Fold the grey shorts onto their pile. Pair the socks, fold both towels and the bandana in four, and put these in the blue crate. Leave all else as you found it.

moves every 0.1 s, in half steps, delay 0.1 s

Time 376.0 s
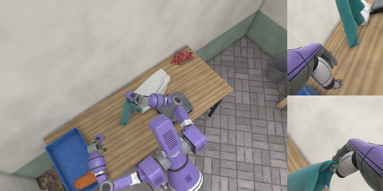C565 R441898436477592530419464547000t518543623i523559627m504556626r487549622e533904424 L384945359500600499495499400041t515481624i521425626m504425625r488425622e410901269

Rt503534480i496472487
hold
hold
Ri496472487
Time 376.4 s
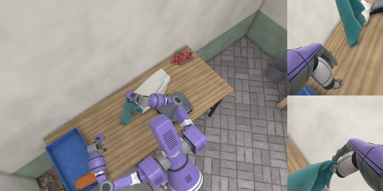C565 R441898436477592531419464546000t518544623i523559627m503555626r487549622e533904424 L384945359500600499495499400041t515481624i521425626m504425625r488425622e410901269

hold
hold
R496494499499504502500 L510500500503504502500
R490490497498508503500 L519500502507508508500t500503500i500498500m500498500r500498500
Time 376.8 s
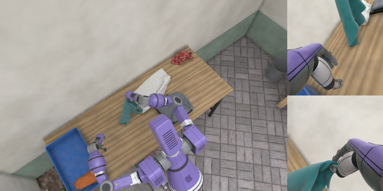C565 R440898436477592531419464546000t518544623i522560627m503555626r487549622e533904424 L384945359500600499495499400041t515481624i521425626m504425625r488425622e410901269

R484484495496514505500 L529500502510512510500m500497500
R481480496496518505500 L536502502512514511500i500498500r500498500
R479476494495522506500 L542502504514516515500m500499500
R478474493494524508500 L545502504515518516500t500502501i500498500m500498500r500498500
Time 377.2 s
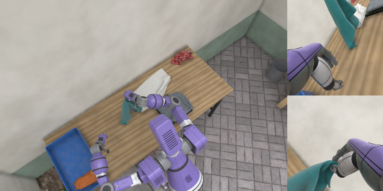C565 R437895436477592531425463555000t518544623i522560627m503555626r487549622e528901422 L390945360494600506487505401045t515483624i521423626m504423626r488423621e411900264

R479476494494522508500 L545502504515520514500t500504501i500496500m500496500r500496500
R479476494496522509500 L544502505515520514500t500503500r500496500
R481478496496524509500 L541500508516518515500
R482478497495524506500 L541500508515518516500t500502500i500498500m500499500r500498500
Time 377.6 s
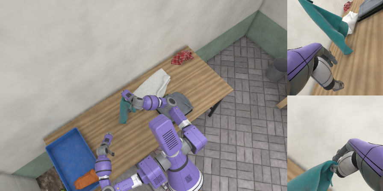C565 R433889434477592531438461568000t517544623i522559627m503555626r487549622e520897418 L399945362484597519472513405052t515487625i521420626m504419626r488419621e414897259

R485478496495524506500 L540502507515520516500t500504500i500496500m500497500r500496500
R485478496495524506500 L538502509512520517500
R485480496497524508500 L537502510511518518500
R487480498497524508500e478472479 L539502512510518520500
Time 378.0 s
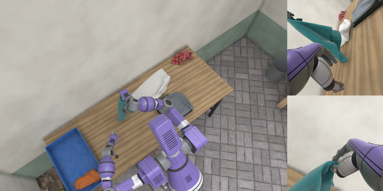C565 R429885434477592531453462580000t517544623i522559627m503555626r487549622e513892414 L407945364475591532457519412058t515490625i521416626m504417626r488416621e416896256

R488482496498524506500e478460479 L537502510507518520500
R488480496496524505500e484456478 L534502511507518520500t500503500i500498500m500497500r500498500
R490482497496524505500e479456474 L534502511507518520500i500497500r500497500
R490480497498524506500e485458474 L534502511509518522500m500497500
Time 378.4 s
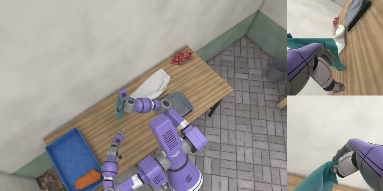C565 R427881433479592533470462588000t516544623i522558627m503555626r487549622e508884409 L415945367466584542443517420061t515491625i521415626m504415625r488415621e416896255

R491484498498524506500e483460472 L533502512509518522500
R492484497495524506500e484460468 L532502511507518520500
R494488498496520505500e484470471 L527502510507514518500
R496484499499516504500e483474472 L523500510506512515500
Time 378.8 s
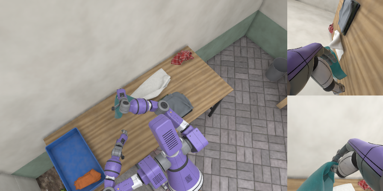C565 R425878433481592534489464592000t516544622i522558627m503555626r487549622e504875402 L422945370460576552430511429065t515493625i521413626m504413625r488412621e415898257

R497490500498514503500e488482476 L517502508504510511500
R498496499498510503500e492484484 L511502506504508508500
R498498499 L506500502
R500498500
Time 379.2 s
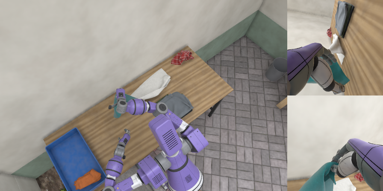C565 R424875433482592534499465594000t516544622i522558626m503555626r487549622e502871397 L426945372457570558424507435065t515493625i521413626m504413625r488412621e415899258

hold
hold
hold
hold
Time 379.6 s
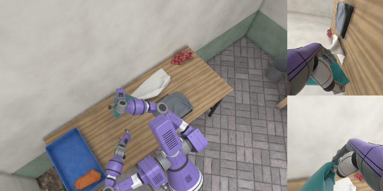C565 R424875433482592535500465594000t515544623i522558627m503555626r487549622e502871397 L426945372457569558424507436065t515493625i521413626m504413625r488412621e415899258

hold
hold
hold
hold
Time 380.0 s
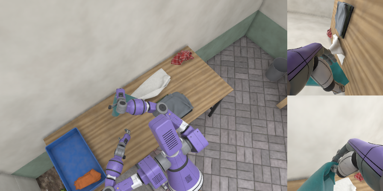C565 R424875433482592535500465594000t515544623i522558627m503555626r487549622e502871397 L426945372457569558424507436065t515493625i521413626m504413625r488412621e415899258

hold
hold
hold
hold
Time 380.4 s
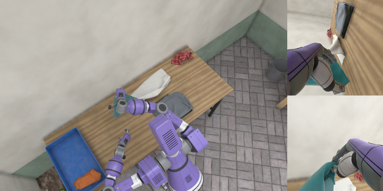C565 R424875433482592535500465594000t515544623i522558627m503555626r487549622e502871397 L426945372457569558424507436065t515493625i521413626m504413625r488412621e415899258

hold
hold
hold
hold
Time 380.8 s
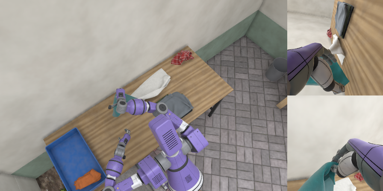C565 R424875433482592535500465594000t515544623i522558627m503555626r487549622e502871397 L426945372457569558424507436065t515493625i521413626m504413625r488412621e415899258

hold
hold
hold
hold
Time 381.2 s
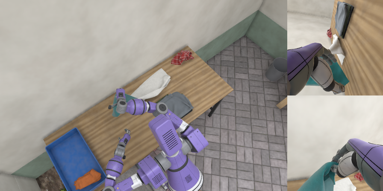C565 R424875433482592535500465594000t515544623i522558627m503555626r487549622e502871397 L426945372457569558424507436065t515493625i521413626m504413625r488412621e415899258

hold
hold
hold
hold
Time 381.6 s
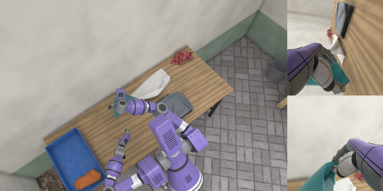C565 R424875433482592535500465594000t515544623i522558627m503555626r487549622e502871397 L426945372457569558424507436065t515493625i521413626m504413625r488412621e415899258

hold
hold
hold
hold
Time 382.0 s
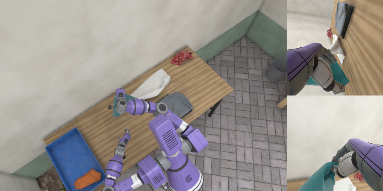C565 R424875433482592535500465594000t515544623i522558627m503555626r487549622e502871397 L426945372457569558424507436065t515493625i521413626m504413625r488412621e415899258

hold
hold
L510490510499500502500
L523478520
L533466530499502502500
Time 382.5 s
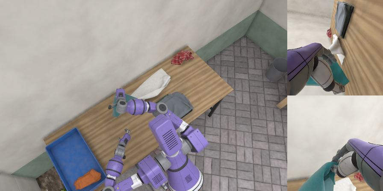C565 R424875433482592535500465594000t515544623i522558627m503555626r487549622e502871397 L427944372457569558424506436065t515493625i521413626m504413625r488412621e414900258

L537458538499504502500e480514550
L538454546498504503500
L536456549
L532460554499502502500
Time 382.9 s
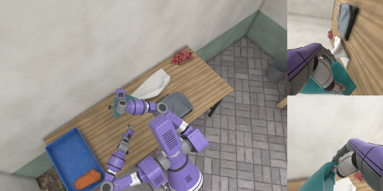C565 R424875433482592535500465594000t515544623i522558627m503555626r487549622e502871397 L434936380457569558422504437065t515493625i521413626m504413625r488412621e410903269

L525464554498502503500
L521468556498504503500
L516472555t500498500i500501500m500502500r500502500
L512478554499502502500t501497500m500501500
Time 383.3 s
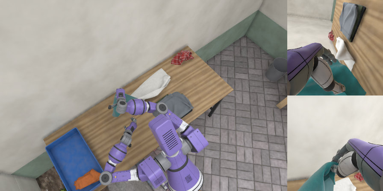C565 R424875433482592535500465594000t515544623i522558627m503555626r487549622e502871397 L440928392457570557421501439065t515493625i521413626m504413625r488412621e407907287

L508484553498502503500t501490500i500505500m500503500
L502490557t500499500i499500500m500501500
L496492559500502500500t500493500i500504500m500504500r500502500
L484494561t500503500i500501500m500502500
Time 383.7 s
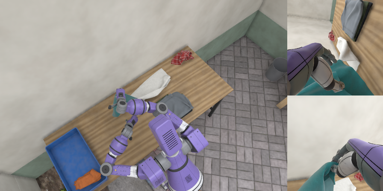C565 R424875433482592535500465594000t515544623i522558627m503555626r487549622e502871397 L442924404457570557420499440057t515487625i521416626m504415626r488414621e407907302

L476498559t500502500r500502500e506494542
L473504552
L473508542
L478508529
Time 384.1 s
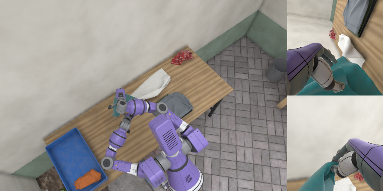C565 R424875433482592535500465594000t515544623i522558627m503555626r487549622e502871397 L437924417457570557420500440057t515489625i521417626m504417626r488416621e408907311

L484508518
L493504510
hold
L500500500
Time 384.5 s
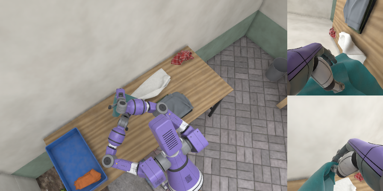C565 R424875433482592535500465594000t515544623i522558627m503555626r487549622e502871397 L434926421457570557420500440058t515490625i521417626m504417626r488416621e409908314

hold
Lt500498500i500502500m500503500r500503500
Lt500496500m500502500
Lt501488499i500507499m500504499
Lt500498500i500501500m500501500r500502500
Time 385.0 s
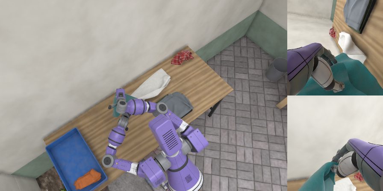C565 R424875433482592535500465594000t515544623i522558627m503555626r487549622e502871397 L434926421457570557420500440053t515487625i521419626m504419626r488418621e409908314

Lt500491499i500506499m500505499r500507500
Lt499503500i500501500m500502500r500503500
Lt500499500i500503500m500502500
Lt500499500r500504500
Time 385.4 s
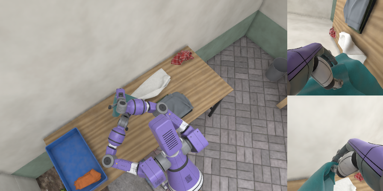C565 R424875433482592535500465594000t515544623i522558627m503555626r487549622e502871397 L434926421457570557420500440043t515481624i521423625m504423625r488423622e409908314

Lt501491499i500504500m500502500r500505500
Lt500497500m500504500r500504500
Lt500492499i500505500r500504500
Lt501483496i500511498m500506499r500504500
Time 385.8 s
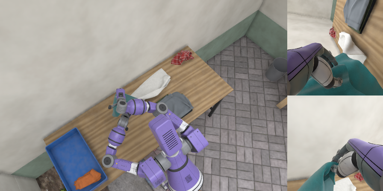C565 R424875433482592535500465594000t515544623i522558627m503555626r487549622e502871397 L434926421457570557420500440036t516477624i521427625m504425625r488427622e409908314

Lt500502500i500499500m500500501r500501500
Lt500501500i500501500m500502500r500504500
Lt500501501i500501500m500502500r500504500
Lt500494499i500505499m500504499
